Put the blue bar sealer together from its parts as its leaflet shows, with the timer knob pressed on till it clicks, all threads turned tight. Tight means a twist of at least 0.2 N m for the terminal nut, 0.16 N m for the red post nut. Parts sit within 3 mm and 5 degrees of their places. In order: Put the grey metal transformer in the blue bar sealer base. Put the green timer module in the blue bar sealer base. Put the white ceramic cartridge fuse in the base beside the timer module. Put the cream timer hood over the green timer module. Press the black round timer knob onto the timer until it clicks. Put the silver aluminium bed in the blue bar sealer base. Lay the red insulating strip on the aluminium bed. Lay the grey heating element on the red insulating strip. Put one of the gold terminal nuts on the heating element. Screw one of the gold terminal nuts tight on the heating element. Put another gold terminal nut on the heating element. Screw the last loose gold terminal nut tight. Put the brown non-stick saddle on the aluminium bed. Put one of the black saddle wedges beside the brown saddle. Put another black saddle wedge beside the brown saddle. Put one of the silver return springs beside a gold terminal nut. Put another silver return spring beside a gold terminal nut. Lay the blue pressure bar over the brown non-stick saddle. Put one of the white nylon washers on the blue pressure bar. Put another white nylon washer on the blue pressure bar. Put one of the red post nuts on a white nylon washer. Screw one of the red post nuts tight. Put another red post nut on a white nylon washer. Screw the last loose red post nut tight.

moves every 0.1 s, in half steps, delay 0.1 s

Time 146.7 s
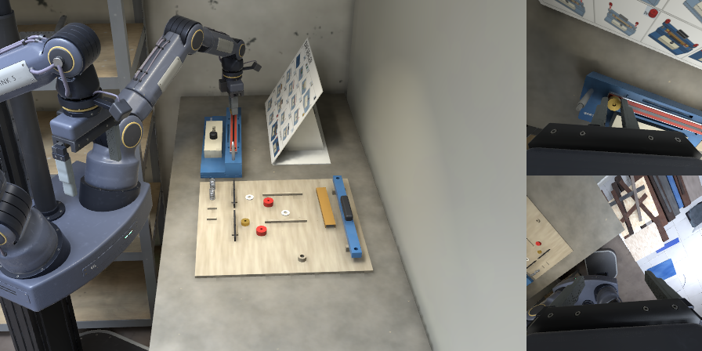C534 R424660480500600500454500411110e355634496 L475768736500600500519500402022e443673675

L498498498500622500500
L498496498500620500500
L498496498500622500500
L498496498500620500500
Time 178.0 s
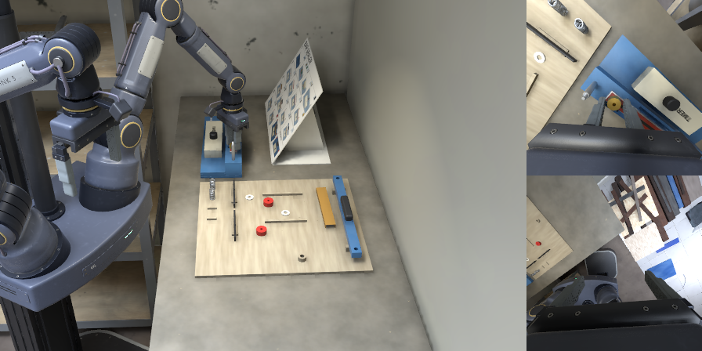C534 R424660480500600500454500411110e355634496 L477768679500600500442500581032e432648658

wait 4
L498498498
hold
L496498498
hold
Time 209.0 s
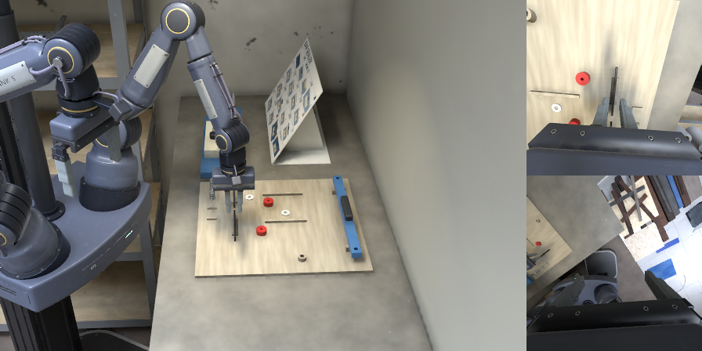C534 R424660480500600500454500411110e355634496 L480770599500600500400500496019e450645628

hold
hold
hold
L498516500
L498532500
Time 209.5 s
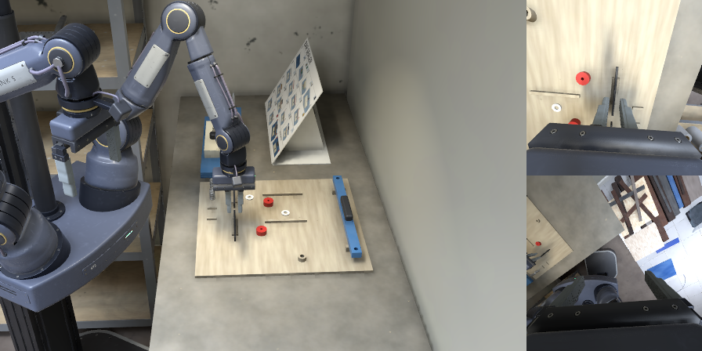C534 R424660480500600500454500411110e355634496 L480770599500600500400500496019e450645628

L496540502500502500500
L498538502
L498532500
L498522500
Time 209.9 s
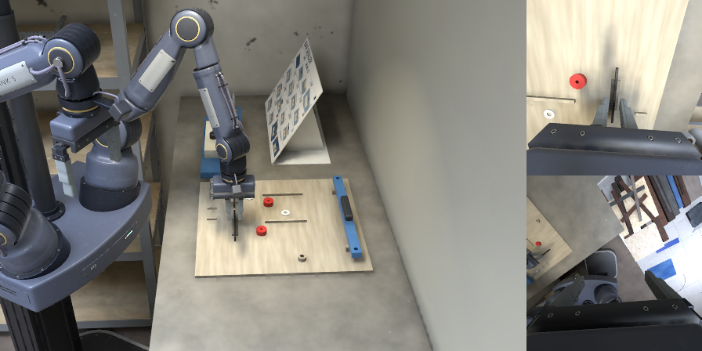C534 R424660480500600500454500411110e355634496 L480778599500600500400500496019e456649625

L498512502
hold
hold
L498498500500500500481
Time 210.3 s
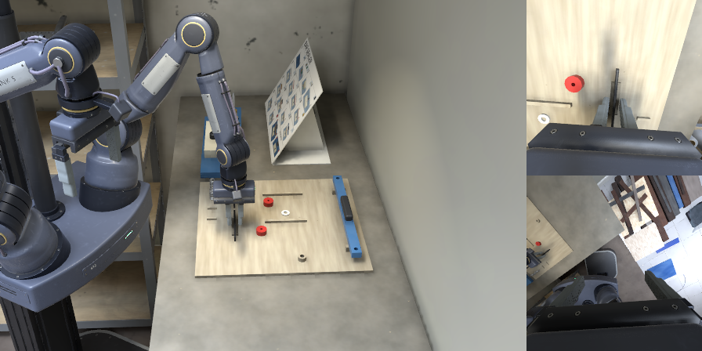C534 R424660480500600500454500411110e355634496 L480781599500600500400500496019e458651623

hold
L498500500
hold
hold
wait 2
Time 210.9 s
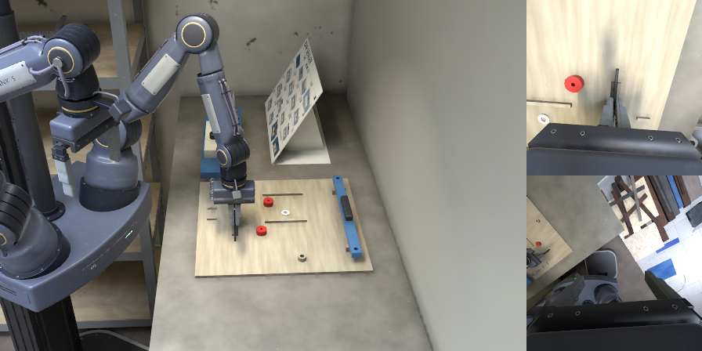C534 R424660480500600500454500411110e355634496 L480781599500600500400500496004e459651623

hold
L498474504
L501450516
L512448555
L521462599
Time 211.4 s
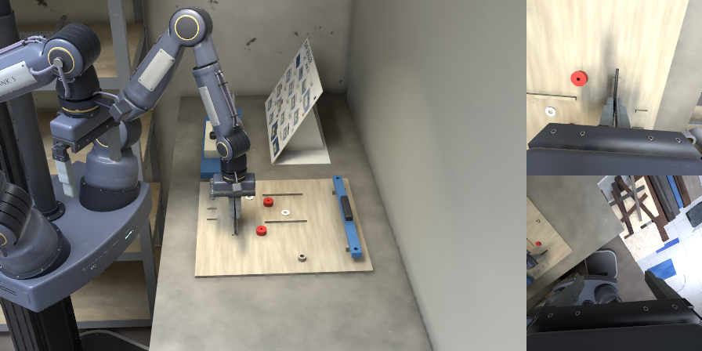C534 R424660480500600500454500411110e355634496 L480775601500600500400500496004e454648626

L527472622
L530476630
L526478630
L520478629
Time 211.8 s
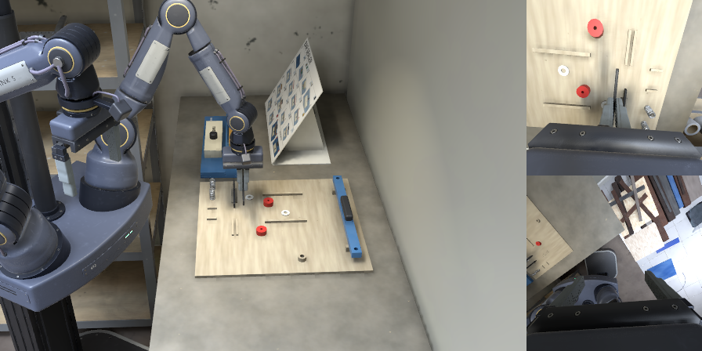C534 R424660480500600500454500411110e355634496 L486769627500600499400500496004e445645640

L514478633
L510476634502502500500
L504476632
L498478633
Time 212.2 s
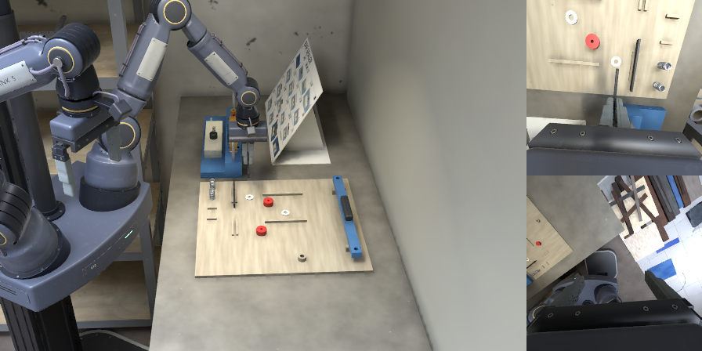C534 R424660480500600500454500411110e355634496 L489764655500600500400500497004e439646647

L488478633
L482478632
L476476630
L471480626
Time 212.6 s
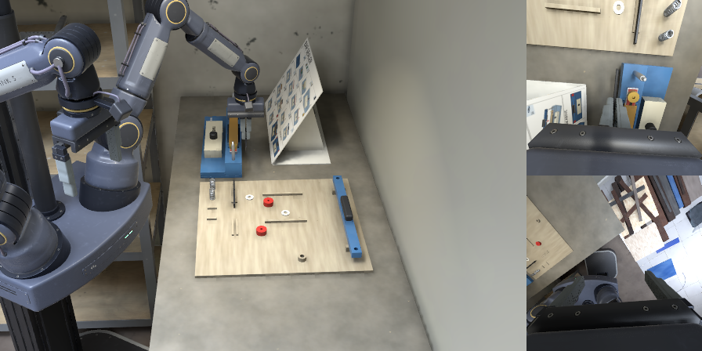C534 R424660480500600500454500411110e355634496 L486760683500600499400500497004e436648654

L473492618
L477508600
L486524559
L492532527
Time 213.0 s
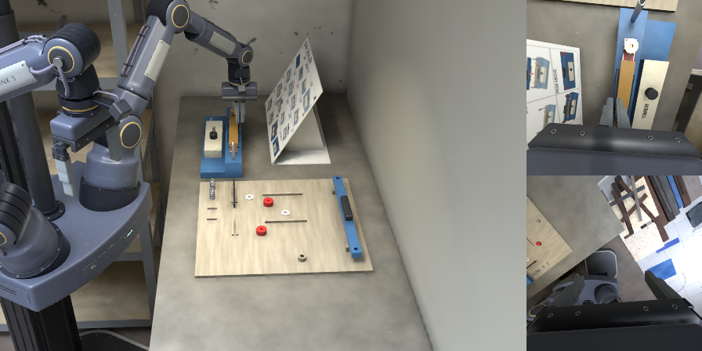C534 R424660480500600500454500411110e355634496 L481760706500600500400500497004e436653661

L496522504
L496508498
hold
hold
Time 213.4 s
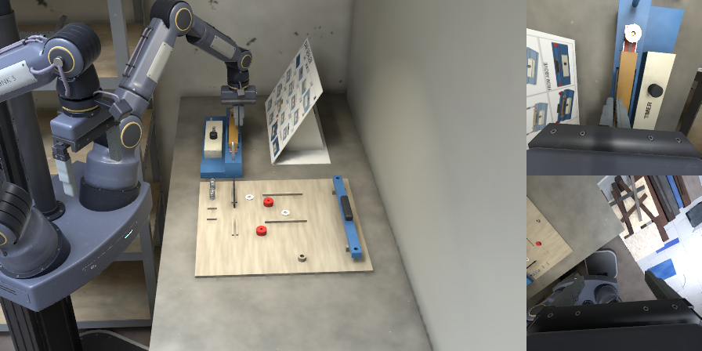C534 R424660480500600500454500411110e355634496 L480764708500600500400500497004e438656664

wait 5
L498498498502502500500
L498502500504502500500
L500504502506502498500
L498508500506500500500
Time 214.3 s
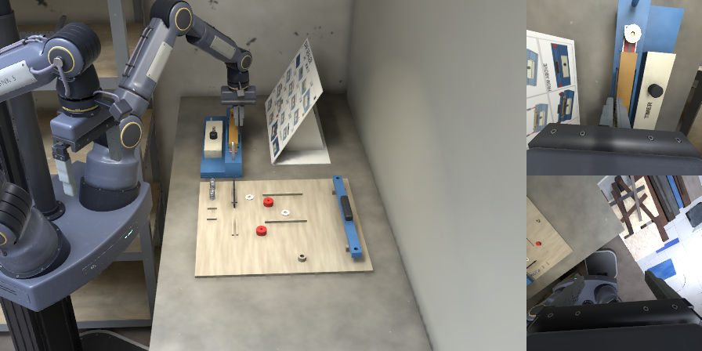C534 R424660480500600500454500411110e355634496 L480764708500600501400500498004e438656664

L498508498
L496510498
L496510500
L496510500
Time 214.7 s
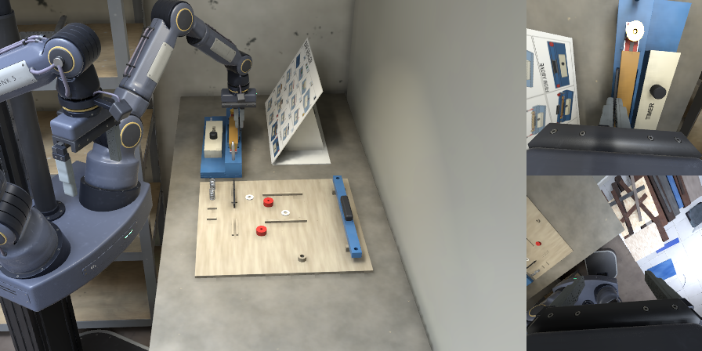C534 R424660480500600500454500411110e355634496 L480766708500600504400500498004e438656664

L496508498
L496504494
L498500494498500498500
L498500496496500498500
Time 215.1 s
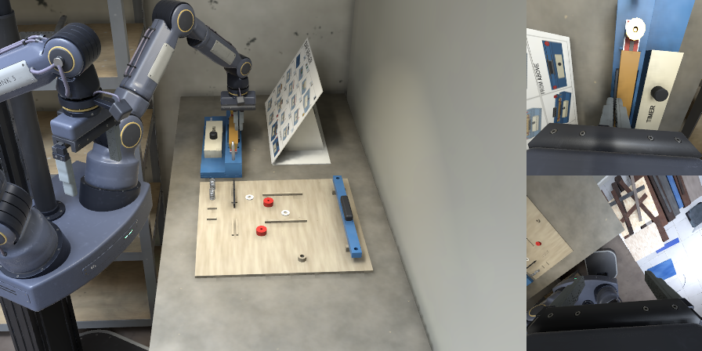C534 R424660480500600500454500411110e355634496 L480769708500600504400500498004e439657664

L498500498494500500500
L498500498494500500500
L498500498
hold
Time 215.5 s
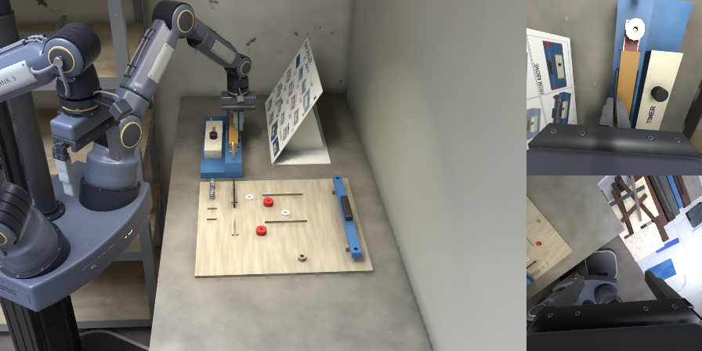C534 R424660480500600500454500411110e355634496 L480769708500600501400500498004e439658666

hold
L498498498498500500510
L498498498498500500506
hold
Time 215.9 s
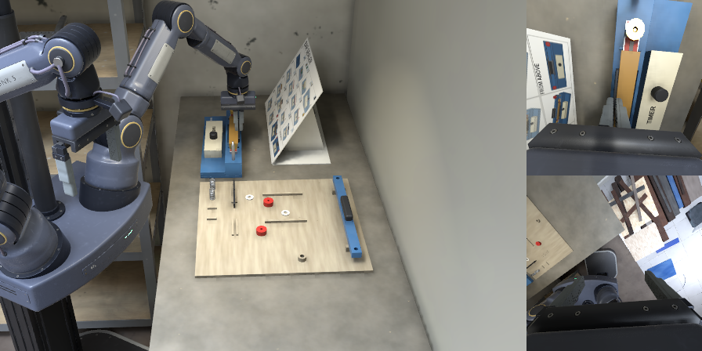C534 R424660480500600500454500411110e355634496 L480769708500600500400500498004e439658666

hold
hold
hold
hold
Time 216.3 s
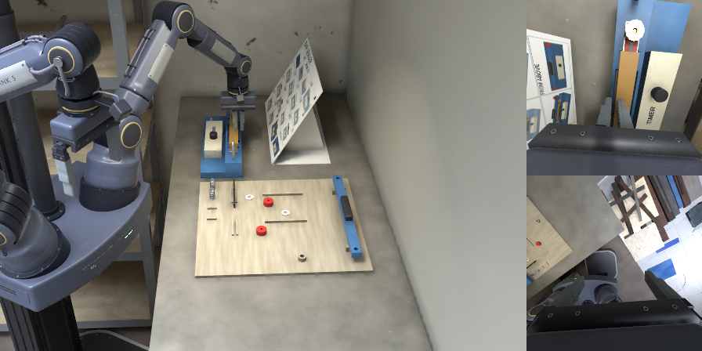C534 R424660480500600500454500411110e355634496 L480769708500600500400500498010e439658666

hold
L499472492
L505450480
L516454443
L525474402
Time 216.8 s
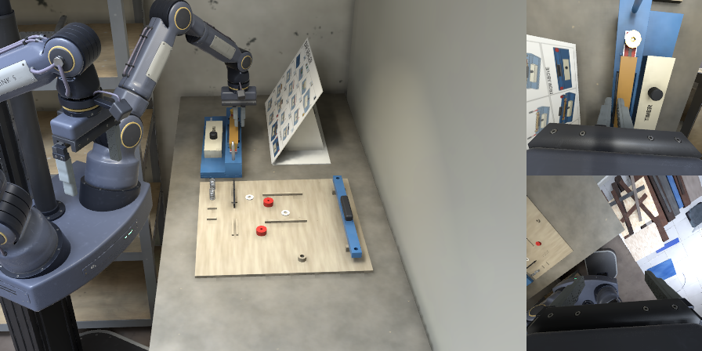C534 R424660480500600500454500411110e355634496 L481763705500600500400500497010e437655664

L529492376
L524504368500500500509
L512510365500498500500
L500510366
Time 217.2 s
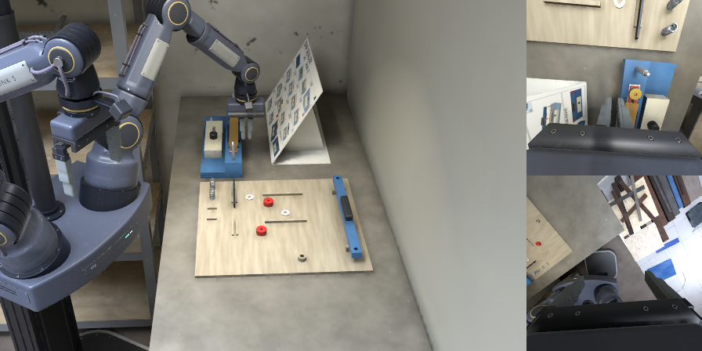C534 R424660480500600500454500411110e355634496 L487762679500600500400500498010e437649654

L482510365
L466510370
L457510379498498500500
L456512391
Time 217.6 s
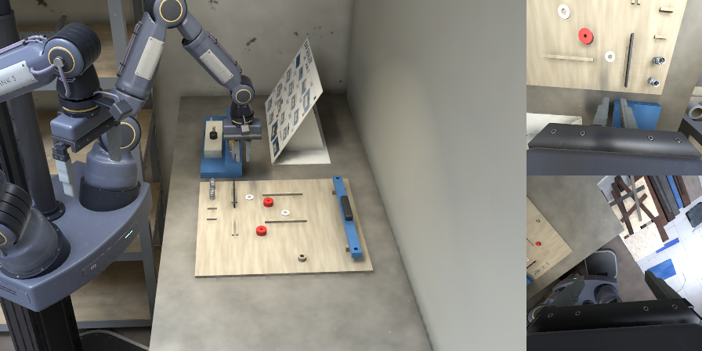C534 R424660480500600500454500411110e355634496 L484765651500600500400500497019e437644647

L466522422
L481530453
L491522481
hold
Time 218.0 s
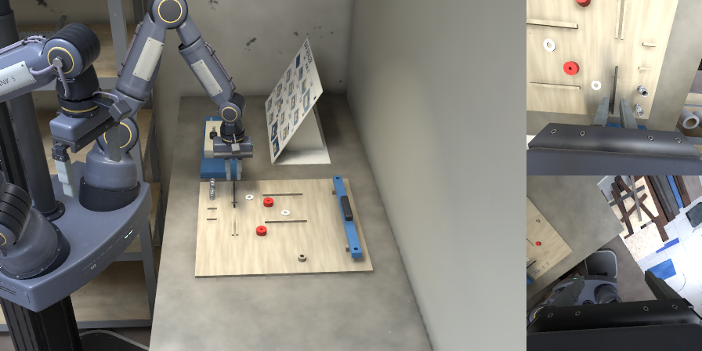C534 R424660480500600500454500411110e355634496 L478770636500600500400500496019e438643643

hold
hold
hold
hold
L498500502
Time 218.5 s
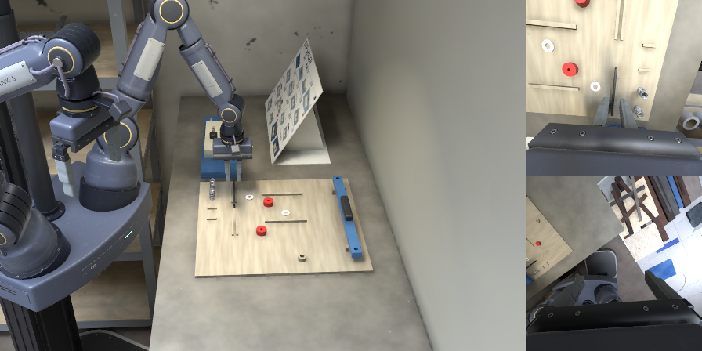C534 R424660480500600500454500411110e355634496 L478770636500600500400500496019e439643643

hold
hold
hold
L500516500
L500534502
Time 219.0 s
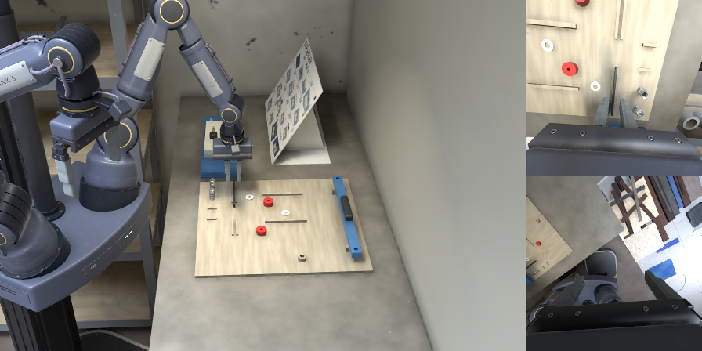C534 R424660480500600500454500411110e355634496 L478770636500600500400500496019e439643643

L498540502
L498538502
L498530500e527520506
L498524500e520518505
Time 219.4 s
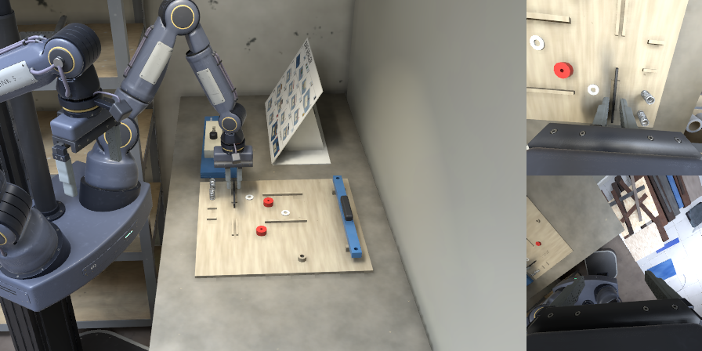C534 R424660480500600500454500411110e355634496 L478778636500600500400500496019e446648644

L498512500e512510501
Le506504500
L498498500
hold
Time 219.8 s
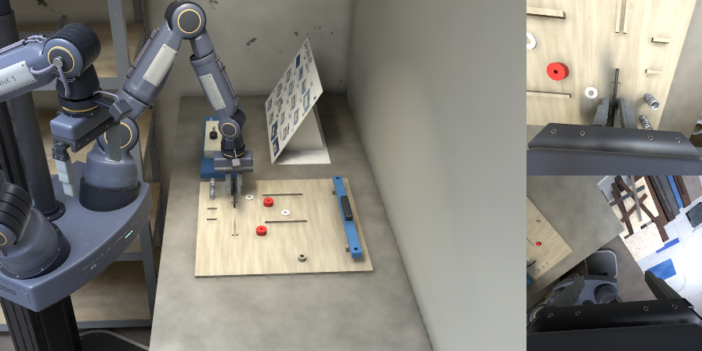C534 R424660480500600500454500411110e355633496 L478781636500600500400500496019e449650644

hold
L498500500502500500481
hold
L498498498500500500500
L498498500
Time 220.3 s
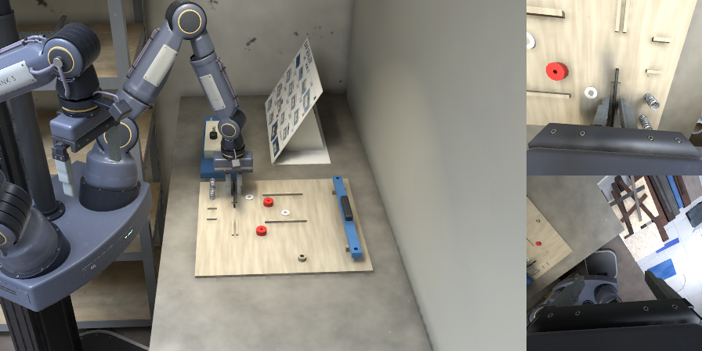C534 R424660480500600500454500411110e355633496 L478781636500600500400500496019e449650644

hold
hold
hold
hold
L498474500
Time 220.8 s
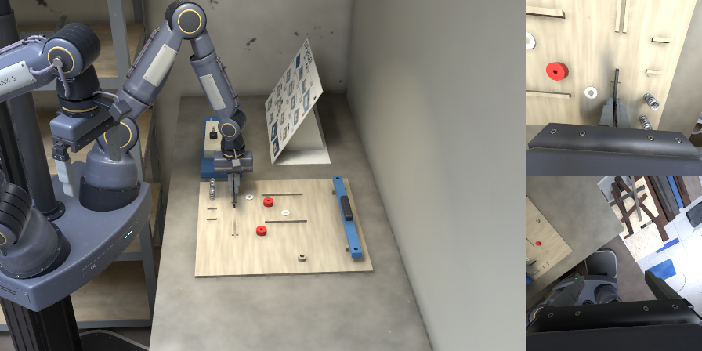C534 R424660480500600500454500411110e355633496 L478781636500600500400500496004e449650644

L496446504
L489422519
L479418540
L467434569
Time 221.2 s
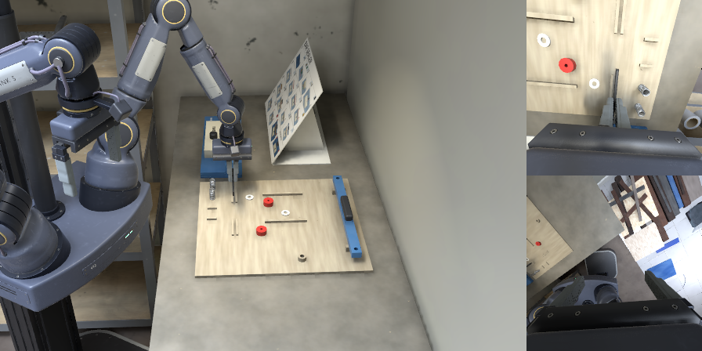C534 R424660480500600500454500411110e355633496 L477769639500600500400500496004e440644644

L457456595
L456476616
L459488623500502500500
L471496626
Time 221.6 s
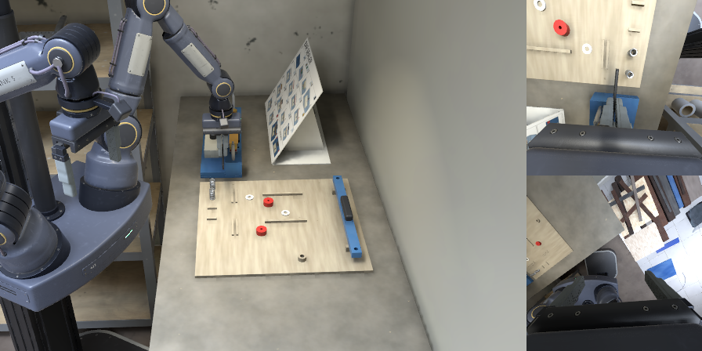C534 R424660480500600500454500411110e355633496 L468761660500600500400500496004e426638644

L486496633
L504496634
L516496631502502500500
L523498621
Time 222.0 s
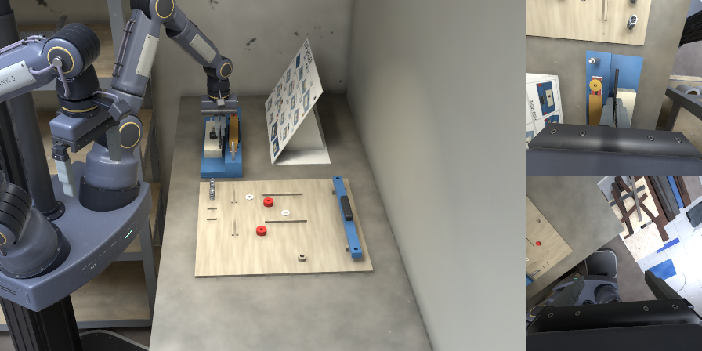C534 R424660480500600500454500411110e355633496 L467760687500600499400500497004e428642650

L526500610
L520512575
L509522537
L501518514
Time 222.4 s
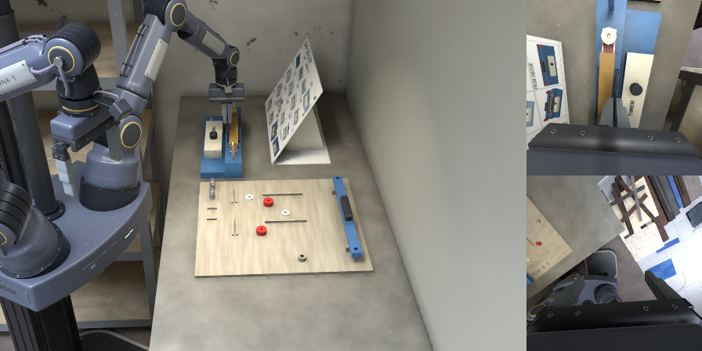C534 R424660481500600500454500411110e355633496 L471762707500600500400500497004e434651660

hold
L498498498
hold
hold
